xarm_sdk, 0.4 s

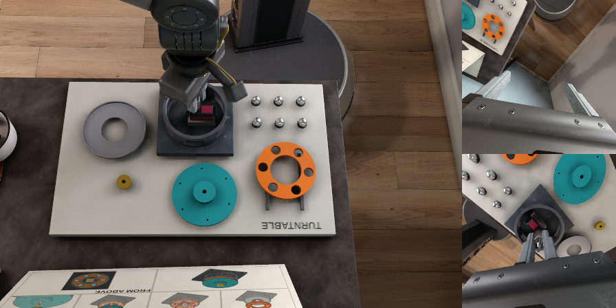R 407 -312 857, 0 0 -100, 74 -67 0, 16. L 566 79 1103, 0 0 -100, -17 98 0, 110. Camera 782 -359 1564, -35 11 -93, 21 98 3
right.set_servo_cartesian([406.7, -312.4, 856.8, 179.9, 0.1, 47.6])
right.set_gripper_position(123)
left.set_servo_cartesian([566.3, 79.0, 1103.3, -179.9, -0.1, -170.0])
left.set_gripper_position(850)

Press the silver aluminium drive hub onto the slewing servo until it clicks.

right.set_servo_cartesian([407.2, -313.4, 846.5, 179.9, 0.1, 47.6])
right.set_gripper_position(3)
left.set_servo_cartesian([566.1, 79.4, 1103.5, -179.9, 0.0, -170.0])
